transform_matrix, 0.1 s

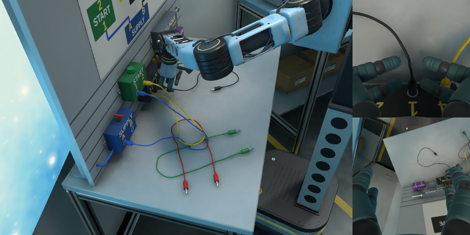R 280 -59 610, 0 0 -100, 0 100 0, 112, tips 19 -66 131, 19 66 131, -19 66 131, -19 -66 131. L 502 301 61, 8 2 -100, -21 98 0, 26, tips 18 21 109, 19 -21 109, -19 -21 109, -19 21 109. Base. Camera -96 1108 835, 43 -59 -68, -85 -53 -7
right matrix: -1.000 0.000 -0.003 0.280 0.000 1.000 -0.001 -0.059 0.003 -0.001 -1.000 0.610; gripper: 0.112; thumb: 0.019 -0.066 0.131; index: 0.019 0.066 0.131; middle: -0.019 0.066 0.131; ring: -0.019 -0.066 0.131
left matrix: -0.975 -0.205 0.082 0.502 -0.204 0.979 0.021 0.301 -0.085 0.004 -0.996 0.061; gripper: 0.026; thumb: 0.018 0.021 0.109; index: 0.019 -0.021 0.109; middle: -0.019 -0.021 0.109; ring: -0.019 0.021 0.109
base: 0.000 0.000 0.000

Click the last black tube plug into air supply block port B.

right matrix: -1.000 0.000 -0.003 0.279 0.000 1.000 -0.002 -0.059 0.003 -0.002 -1.000 0.610
left matrix: -0.972 -0.223 0.072 0.460 -0.223 0.975 0.014 0.279 -0.073 -0.002 -0.997 0.091; middle: -0.019 -0.022 0.109
